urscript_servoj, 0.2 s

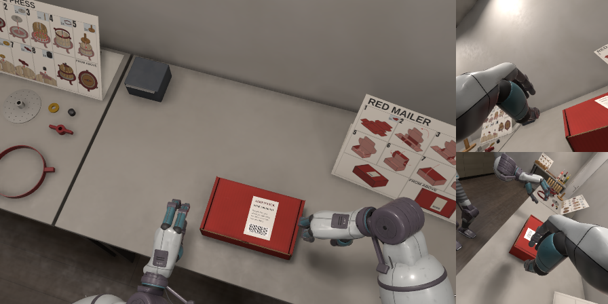R joints 67 48 -31 106 96 -93 -50, 627 -230 1014, 0 0 -100, -7 100 0, 38, tips 22 29 153, 30 87 155, 6 87 154. L joints 23 34 -40 142 -55 -69 66, 561 131 994, 81 10 -57, -56 -13 -82, 37, tips 21 -29 153, 30 -86 155, 6 -87 155. Torso joints 472. Base. Camera 325 -127 2194, 35 16 -92, 35 -94 -3
servoj([1.1751, 0.8452, -0.5383, 1.8504, 1.6796, -1.6301, -0.8676]) # right
rq_move(174) # right
set_thumb([0.022, 0.029, 0.153]) # right
set_index([0.030, 0.087, 0.155]) # right
set_middle([0.006, 0.087, 0.154]) # right
servoj([0.3956, 0.5863, -0.7054, 2.4818, -0.9593, -1.1998, 1.1606]) # left
rq_move(176) # left
set_thumb([0.021, -0.029, 0.153]) # left
set_index([0.030, -0.086, 0.155]) # left
set_middle([0.006, -0.087, 0.155]) # left
set_torso([0.472])
set_base([0.000, 0.000, 0.0000])

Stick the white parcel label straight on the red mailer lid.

halt
